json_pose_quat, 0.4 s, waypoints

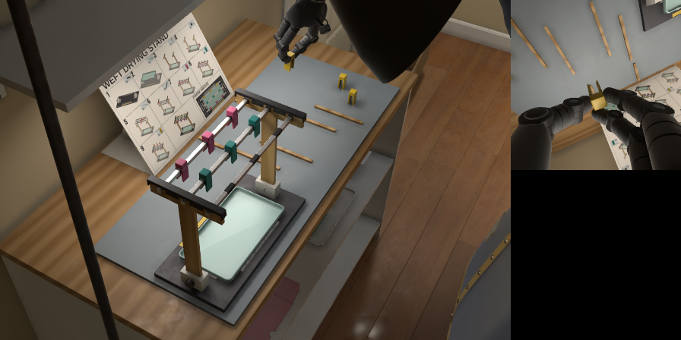R 763 -472 277, 28 4 -96, 55 81 20, 4, tips 0 -15 176, 15 18 178, -15 5 176. Base. Camera 248 908 1318, 29 -64 -71, -91 -41 0
{"arm": {"position": [0.763, -0.472, 0.277], "rotation": [0.129, 0.300, 0.943, 0.065], "gripper": 0.004, "thumb": [0.000, -0.015, 0.176], "index": [0.015, 0.018, 0.178], "middle": [-0.015, 0.005, 0.176]}, "base": [0.000, 0.000, 0.000]}

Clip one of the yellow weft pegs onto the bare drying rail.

{"arm": {"position": [0.735, -0.373, 0.345], "rotation": [0.101, 0.089, 0.986, 0.095], "gripper": 0.000, "thumb": [0.000, -0.007, 0.173], "index": [0.015, 0.006, 0.174], "middle": [-0.015, 0.003, 0.175]}}
